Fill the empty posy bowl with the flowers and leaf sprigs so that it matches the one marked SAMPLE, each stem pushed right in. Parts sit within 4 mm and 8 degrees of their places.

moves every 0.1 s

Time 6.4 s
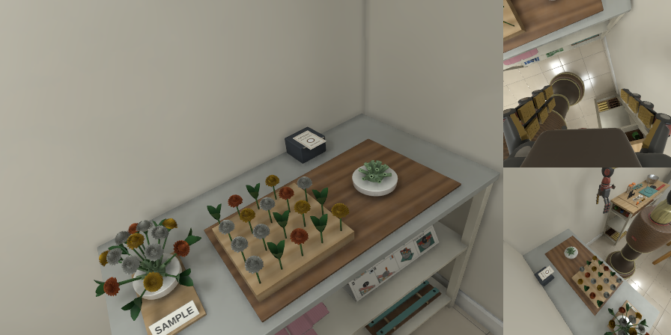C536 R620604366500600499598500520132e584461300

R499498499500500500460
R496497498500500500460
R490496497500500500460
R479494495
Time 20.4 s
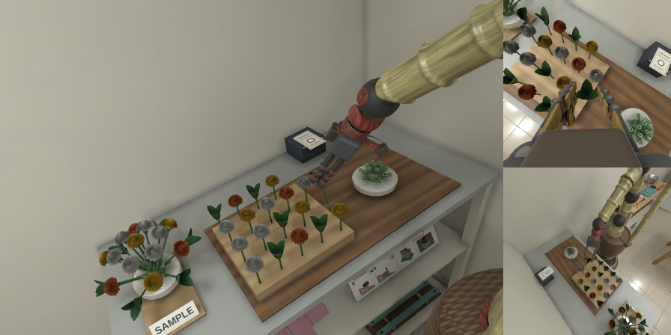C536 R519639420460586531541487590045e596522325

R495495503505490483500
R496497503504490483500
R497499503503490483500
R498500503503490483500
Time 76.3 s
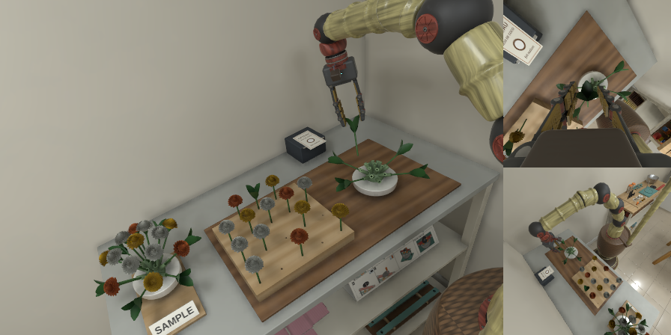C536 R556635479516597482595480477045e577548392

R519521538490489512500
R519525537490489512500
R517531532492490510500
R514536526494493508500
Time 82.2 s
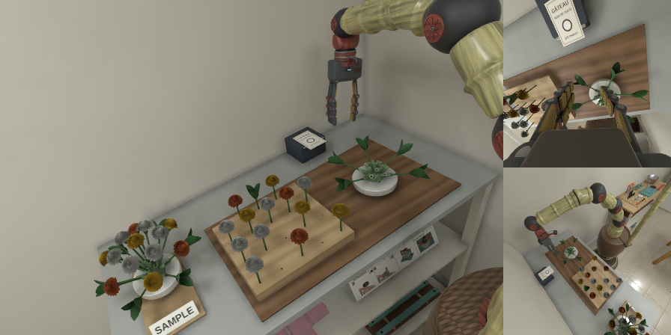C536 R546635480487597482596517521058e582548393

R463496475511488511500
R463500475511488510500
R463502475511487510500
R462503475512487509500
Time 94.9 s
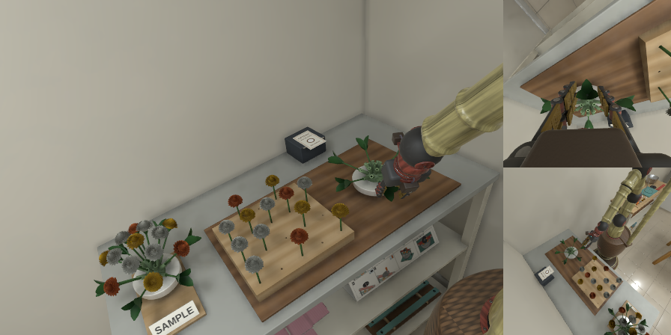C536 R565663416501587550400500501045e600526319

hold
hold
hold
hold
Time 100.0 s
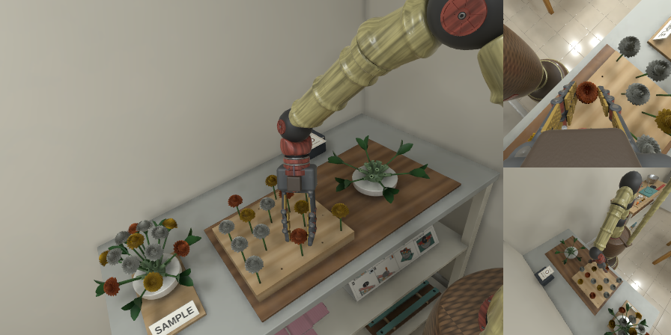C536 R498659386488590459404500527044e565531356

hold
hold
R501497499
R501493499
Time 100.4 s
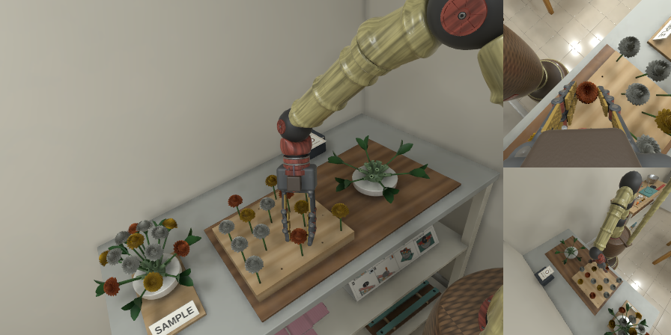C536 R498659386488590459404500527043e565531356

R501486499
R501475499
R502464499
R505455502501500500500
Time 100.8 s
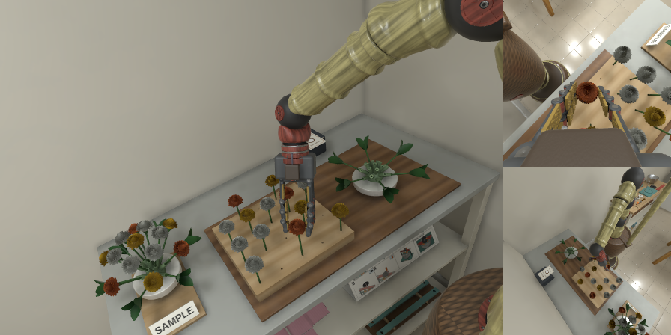C536 R497650386488591459404499528043e568528352

R509452506502500499500
R516455510504501497500
R521461514506502495500
R526470517511503494500
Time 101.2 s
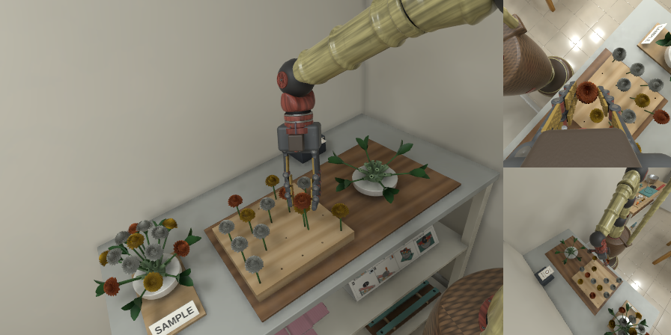C536 R503633390490593465404501529043e576523345

R530477519515504492500
R533486520517505491500
R534492521518505491500
R535496523519505491500
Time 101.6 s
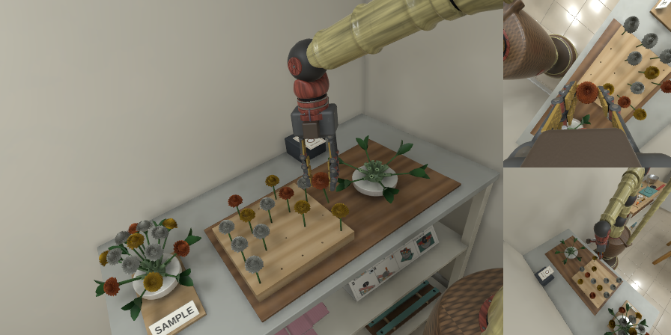C536 R518626399501599489407505537043e584520336

R536498524519505492500
R536501524519506492500
R536505524519506492500
R536511525519505493500
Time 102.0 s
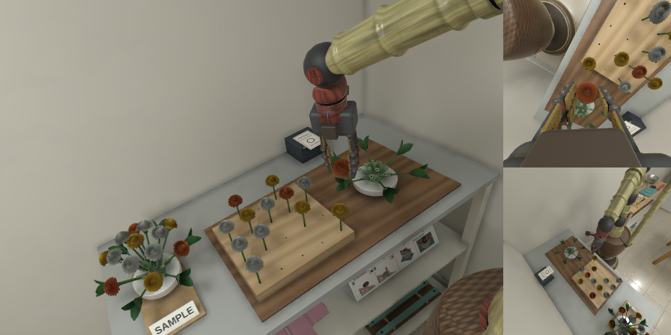C536 R532627409512598514411504545043e590518329

R535518525519505494500
R530526521517504495500
R524533517513503495500
R518536513509502497500
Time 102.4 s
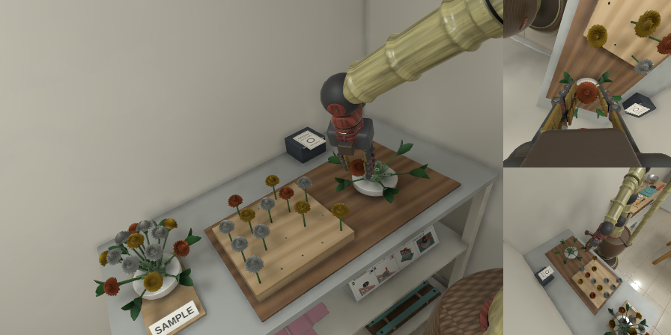C536 R544639417521592533414501551043e591519328

R514535511506501498500
R511526509
R508515507
R505506504
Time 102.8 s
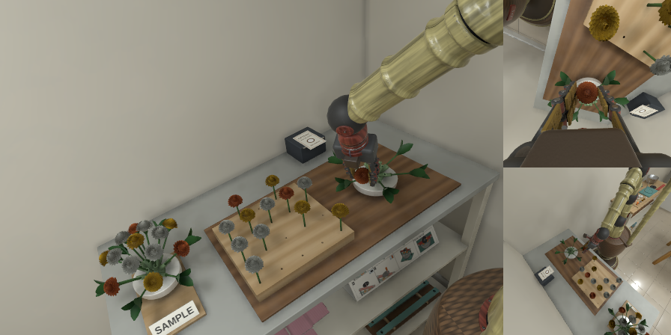C536 R547648421522591536414500551043e588521333

hold
hold
hold
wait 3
R502500502
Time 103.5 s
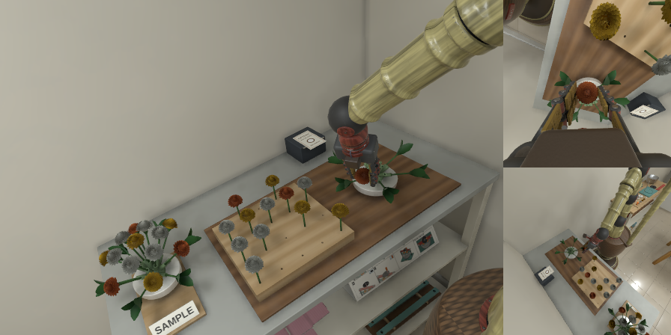C536 R548649421522591536414500551043e587521334

R502502504
R502504505
R503504505
R504503505
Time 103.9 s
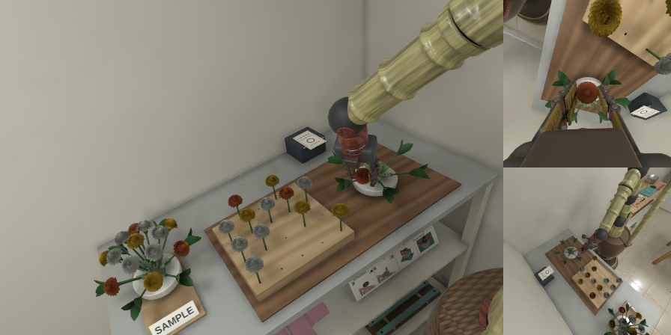C536 R548651424522591536414501551043e586522336

R504503504
R504502504
R503502503
R502501501
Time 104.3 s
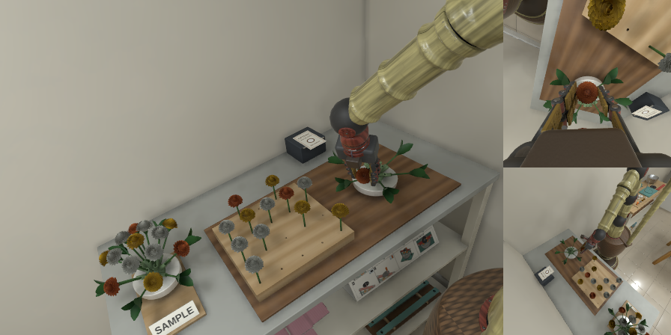C536 R549652425522591536414500551043e585522337

hold
hold
hold
R503500502
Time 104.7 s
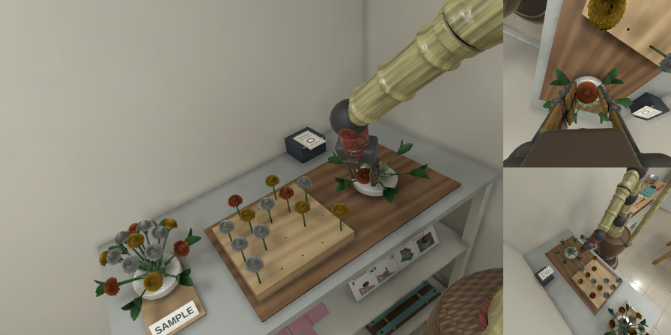C536 R549653426522591536414500551043e585522337

R504503504
R505505506
R505505506
R505504505
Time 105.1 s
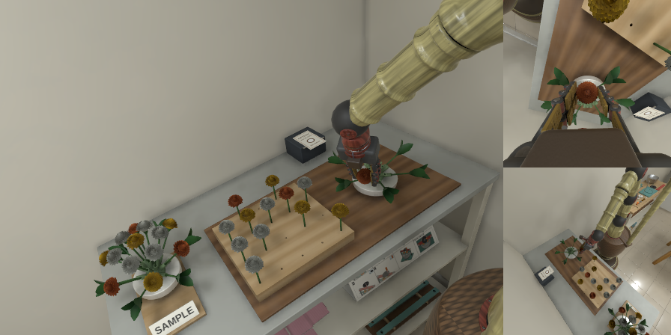C536 R551655428522591536414501551043e584523340

R504502504
hold
hold
R501499500501500500512
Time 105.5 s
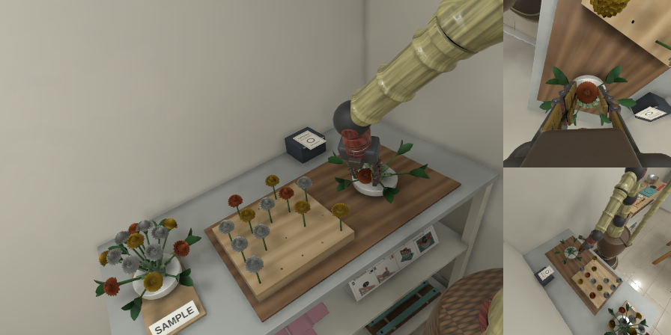C536 R551656429522591536414500551043e584523341

hold
hold
hold
hold
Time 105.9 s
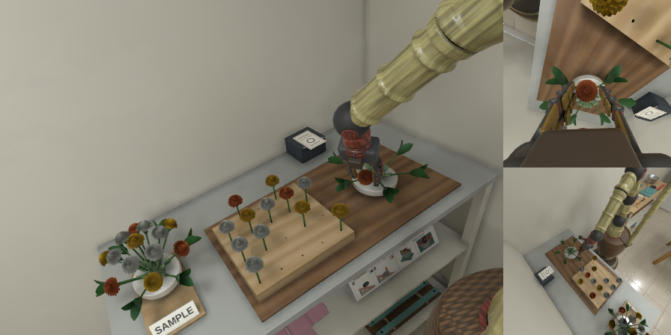C536 R551656429522591536414500551055e584524341

R501498499
R501496498
R500491496
R497483493
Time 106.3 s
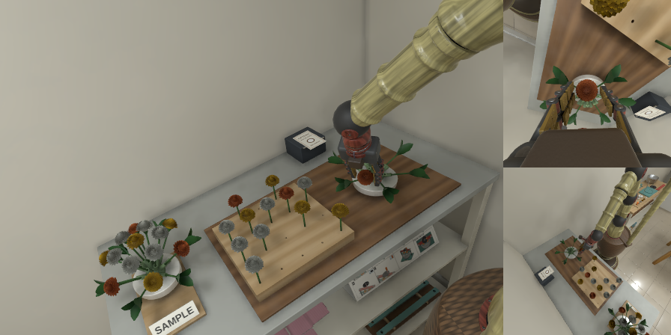C536 R551655429522591536414500551056e585523340

R494474490499501501500
R490469489496501504500
R486469490492502507500
R481473491489504510500
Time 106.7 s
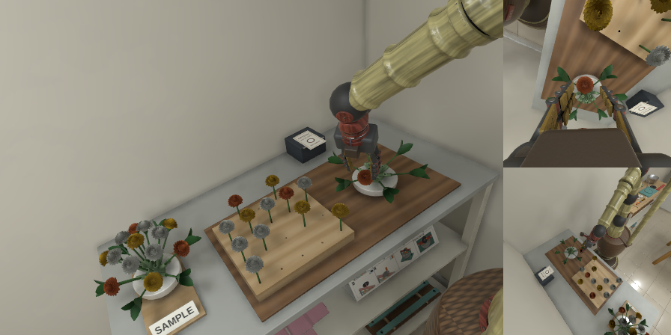C536 R548645425519592533415499552056e589521334

R476478491487505512500
R471485490485505512500
R469492489485505513500
R468498489484505513500
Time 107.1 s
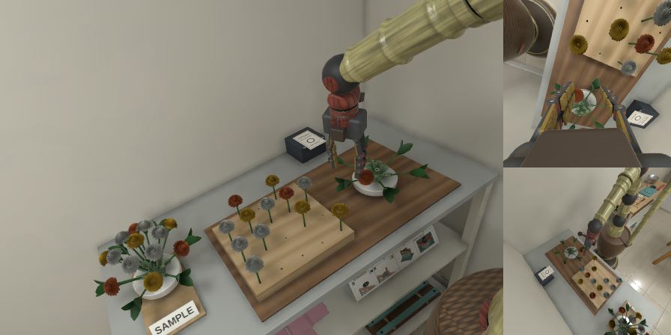C536 R535638421503599513420495559056e588520336

R469502489484505512500
R468505489484505512500
R469508489484506512500
R469509489484506512500
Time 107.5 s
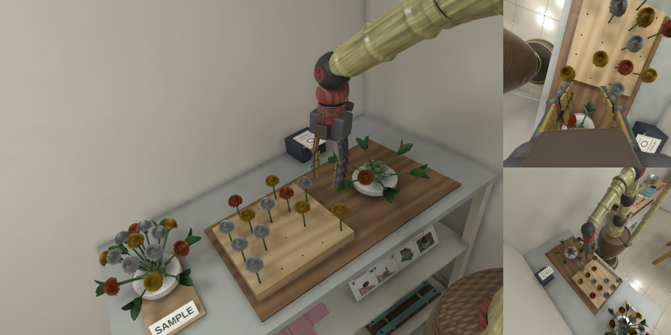C536 R523639417489599494425495565056e583522345

R470509490484505512500
R470509490485504510500
R471510490488504508500
R475510491492503506500
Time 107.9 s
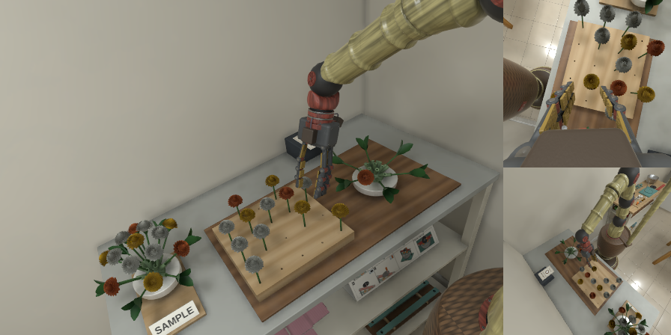C536 R509644413473593474430500572056e577526355

R482507493
R491504495
R497501498
hold
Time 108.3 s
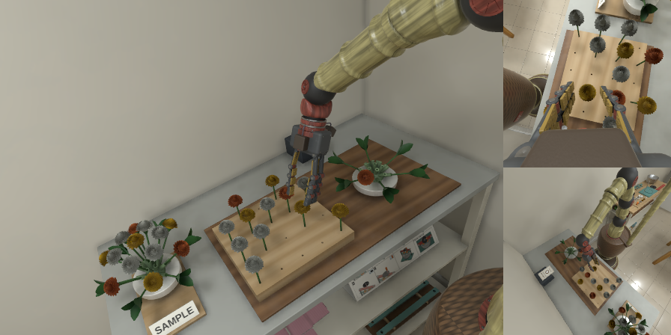C536 R503647411470591471431500573056e575528357

hold
hold
R501498499
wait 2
R501504499
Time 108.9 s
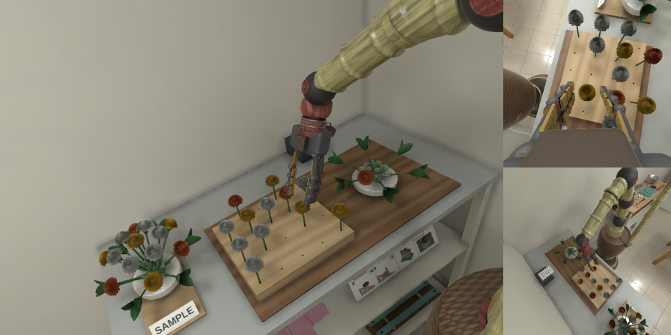C536 R503647412470591471431500573056e575528357

R501511498
R501520498499499500500
R501525498
R501522499
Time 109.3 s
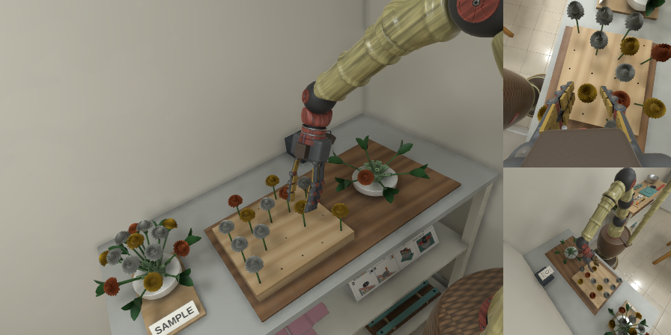C536 R503655411470591470431501572056e572530360

R501514499
R501505499
hold
hold
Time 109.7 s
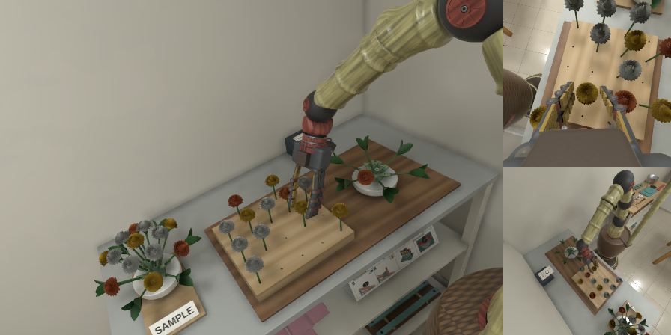C536 R503659411470591470431500572056e571532362

R501498499500500500479
hold
hold
R502498500
hold
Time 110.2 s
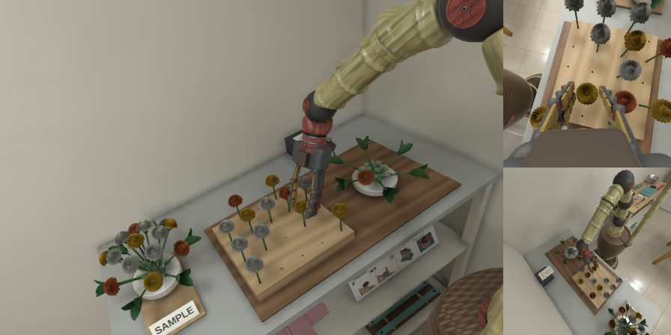C536 R503659411470591470431501572050e571532362

hold
hold
hold
R501498499
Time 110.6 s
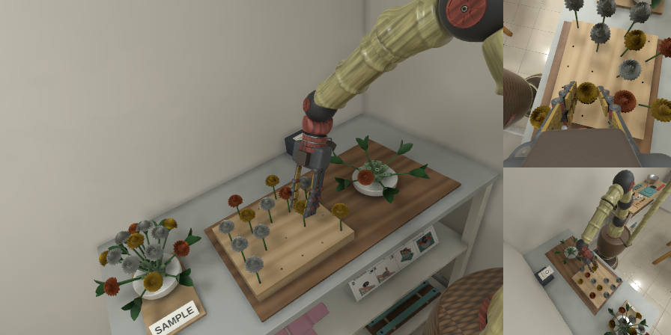C536 R503659411470591470431501572043e571532362

R501493499
R501487499
R501477499
R502469500
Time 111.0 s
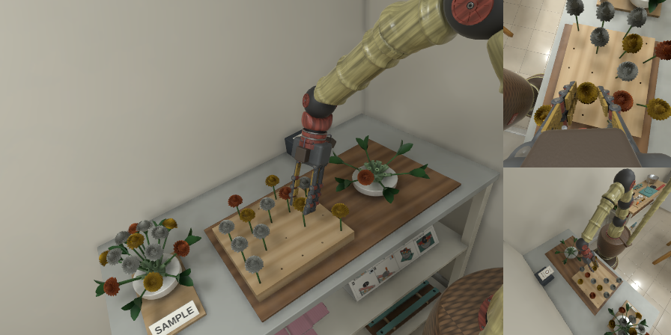C536 R503656411470591470431501572043e573530360

R504462503
R507461507500501498500
R510464514500502494500
R512468521500502489500
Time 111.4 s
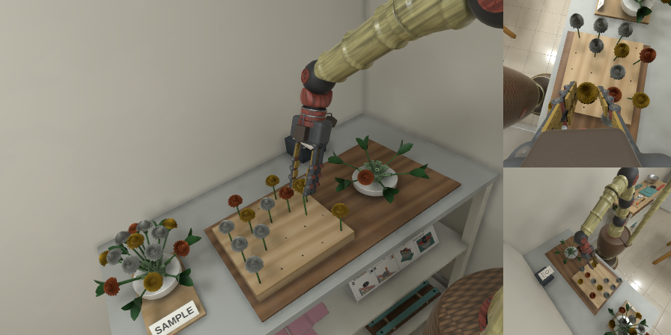C536 R505639414472592471432502573043e576527356

R513475525500503485500
R512480528501504482500
R513485528501505481500
R514489528502505481500
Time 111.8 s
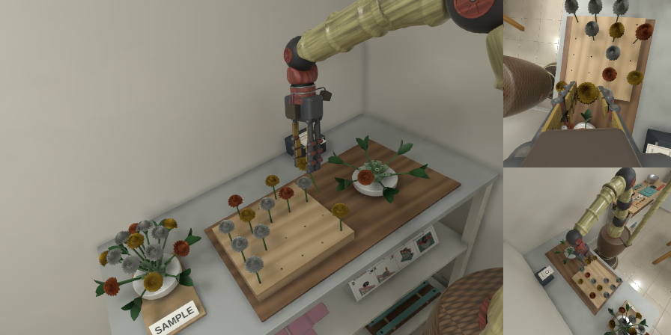C536 R511631425493596472438518577043e572529362

R516492529503505481500
R517494529503505481500
R517498530503505481500
R518503530503505481500
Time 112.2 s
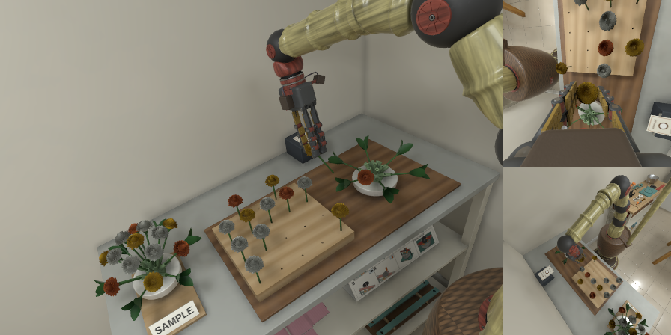C536 R517629438516595474451531581043e565536371

R519509530504504482500
R519516529504504482500
R516525524504504484500
R513533518504503487500
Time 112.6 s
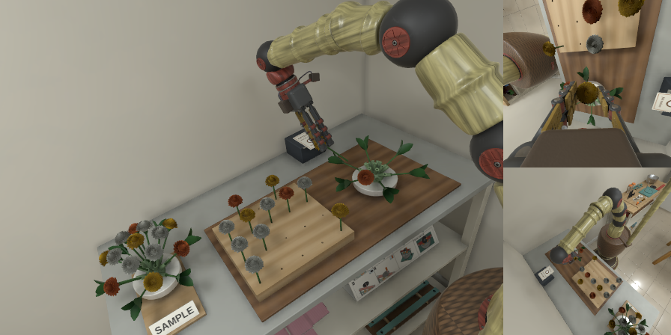C536 R524633448535590476463537585043e557545382

R512535512503501491500
R512532508502500495500
R512522505501500498500
R510513502501500499500
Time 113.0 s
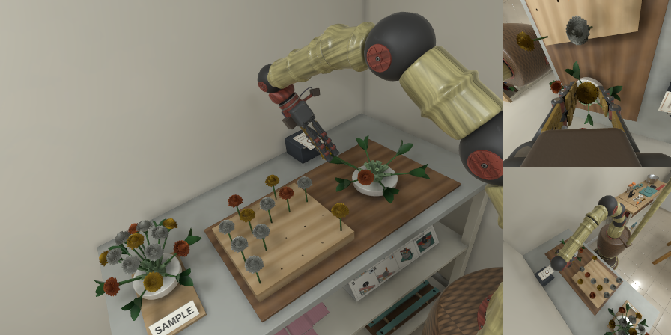C536 R529648454545586477469539587043e555552387

R506504499
R503501498
R501499499
hold
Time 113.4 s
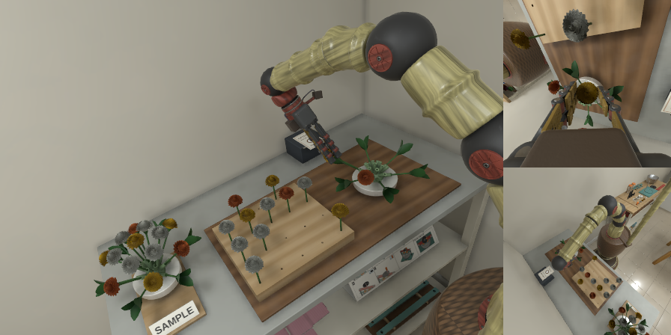C536 R530650453546586478469539587043e555552387

hold
hold
hold
hold
R504500498
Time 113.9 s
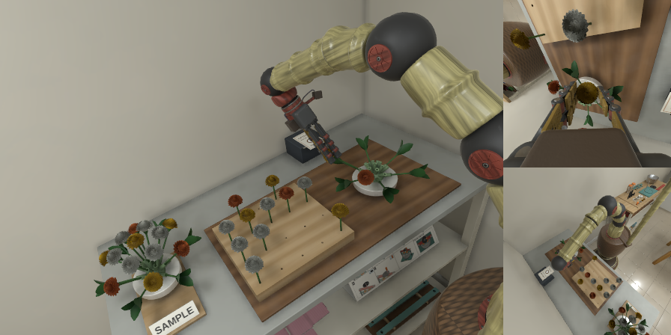C536 R530650454546586478469539587043e555552387

R506501498
R507502498
R506502498
R506503499
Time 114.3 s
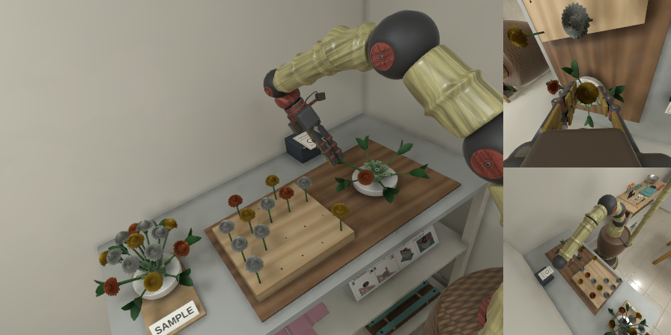C536 R532651453546586478469539587043e556551386

R506503499
R506502499
R506501499
R504500499
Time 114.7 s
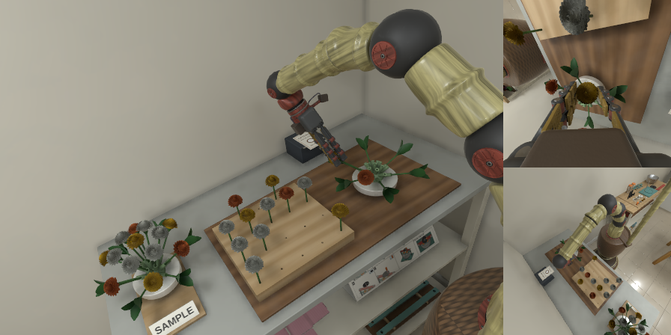C536 R534653453546586478469539587043e557551387

hold
hold
R503500499
R506502499
R509505499
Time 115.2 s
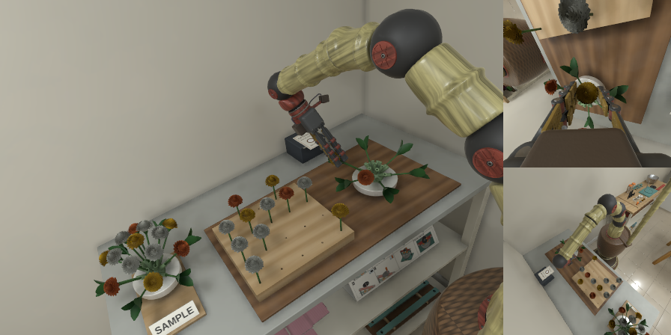C536 R535654453546586478469539587043e557551387

R510506499
R509505499
R506502500
R504500500
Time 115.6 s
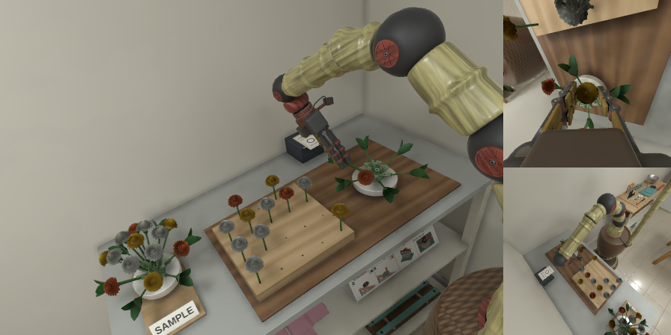C536 R538656453546586478469539587043e558550387

hold
hold
R503500499500500500512
hold
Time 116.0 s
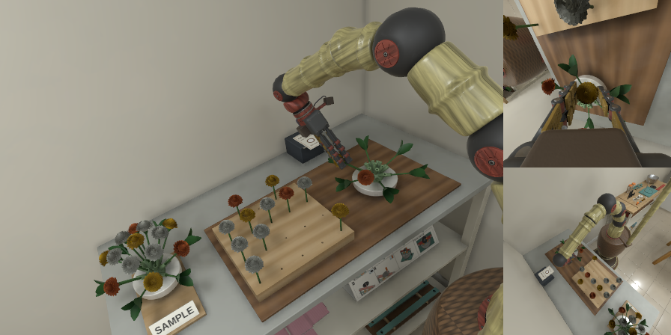C536 R538656453545586478469539587043e558551387

hold
hold
hold
hold
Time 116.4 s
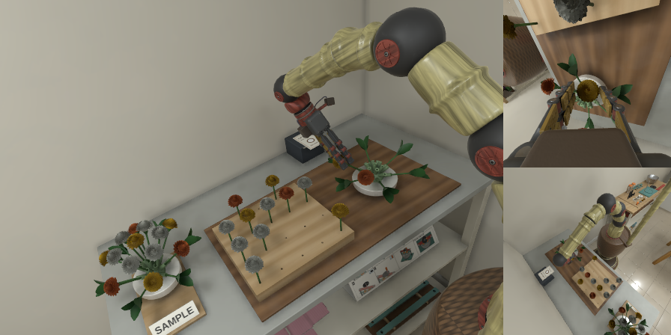C536 R539656453546586478469539587055e558551387

hold
hold
R500496500
R498492501
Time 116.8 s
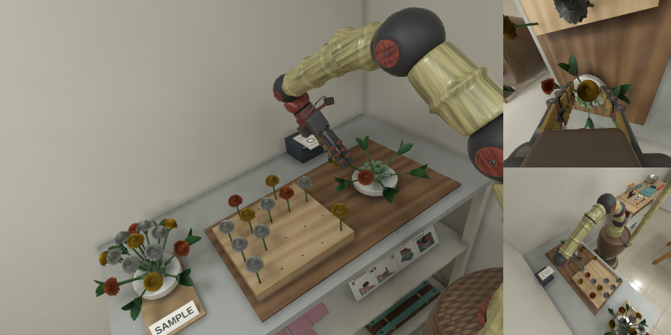C536 R538656453546586478469539587055e558551387

R493484502
R487474503500500501500
R481468501501501503500
R475466495501502507500
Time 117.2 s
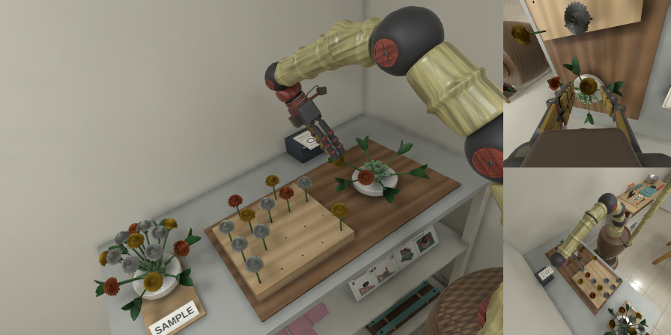C536 R531646454543588478469537588055e557550386

R469470489502503511500
R464477486502504515500
R462486484502504518500
R460492484501505519500
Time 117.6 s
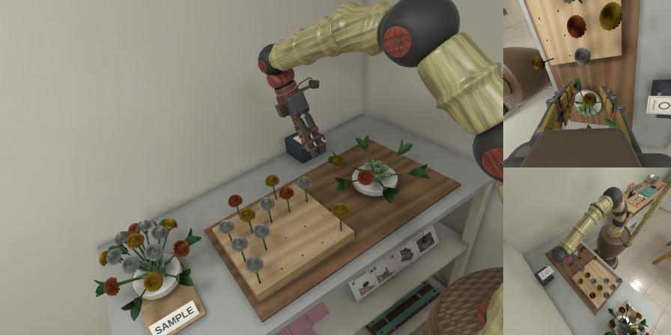C536 R516638449522595480467527590055e559544380

R459496484501505519500
R458501484501505520500
R459503484501505520500
R459504484501505520500
